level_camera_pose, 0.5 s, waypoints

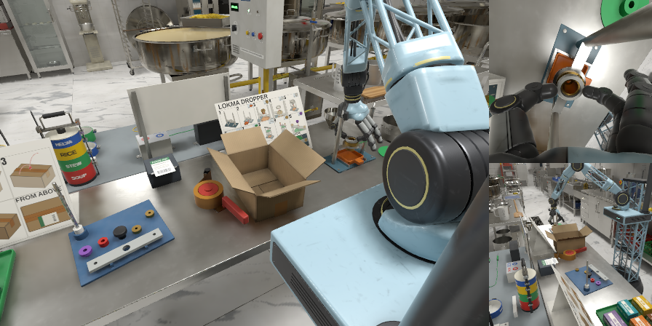R 441 563 1004, 18 98 2, 74 -12 -66, 42, tips 0 -34 158, 30 103 173, 0 31 160, -30 100 174. Camera 1470, -1 56 83, 100 3 0
R610641501518598502574488434042t500500500i500500500m500500500r500500500

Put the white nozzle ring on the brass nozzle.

R610641501518598502574488434048t500496500i500498501m500504500r500501500
